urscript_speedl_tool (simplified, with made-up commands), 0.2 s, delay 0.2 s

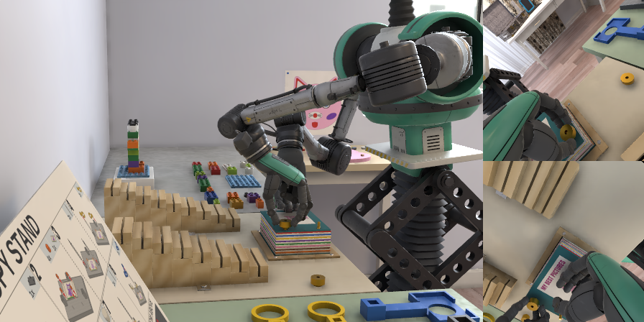R 99 297 1211, 1 35 -94, -6 94 35, 14, tips 15 32 124, 21 61 125, 4 62 126, -13 62 121, -28 64 110. L 94 314 1114, 0 100 -1, -100 0 5, 22, tips 16 -28 124, 24 -64 125, 6 -66 125, -10 -43 56, -22 -42 51. Base. Camera 391, 0 17 98, 100 -1 0

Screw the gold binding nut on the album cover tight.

right: speedl(in_tool([0.000, 0.000, 0.000, 0.00, 0.00, 0.00]), a=5)
right: rq_move(209)
right: set_thumb([0.000, 0.000, 0.000])
right: set_index([0.000, 0.000, 0.000])
right: set_middle([0.000, 0.000, 0.000])
right: set_ring([0.000, 0.000, 0.000])
right: set_little([0.000, 0.000, 0.000])
left: speedl(in_tool([0.000, -0.005, 0.003, 0.01, -0.03, -1.91]), a=5)
left: rq_move(173)
left: set_thumb([0.000, 0.000, 0.000])
left: set_index([0.000, 0.000, 0.000])
left: set_middle([0.000, 0.000, 0.000])
left: set_ring([0.000, 0.012, 0.005])
left: set_little([0.005, 0.007, 0.018])
set_base([0.000, 0.000, 0.00])
